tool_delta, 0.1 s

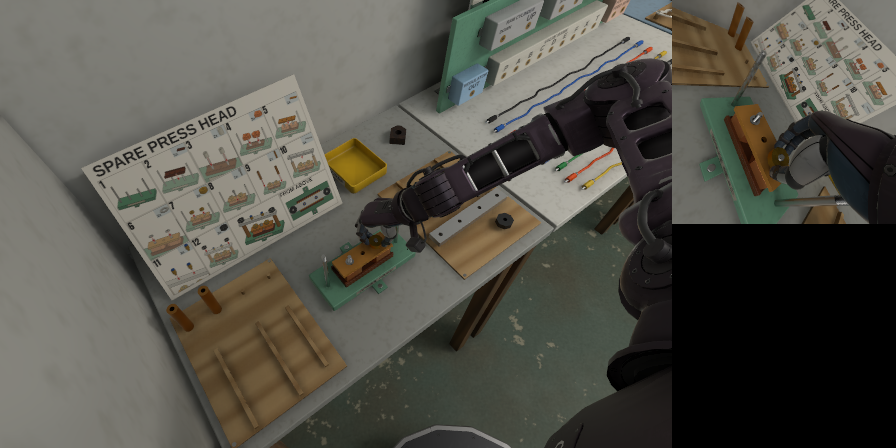R 40 673 435, 0 100 -1, -90 0 43, 19, tips 10 23 104, 20 54 105, 5 54 104, -9 35 47, -18 35 43. Base. Camera 741, -5 81 58, 100 6 0

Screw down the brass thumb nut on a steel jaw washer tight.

R500501499500499516485t507527489i498487496m500489496r500500500l500500500 B500500500
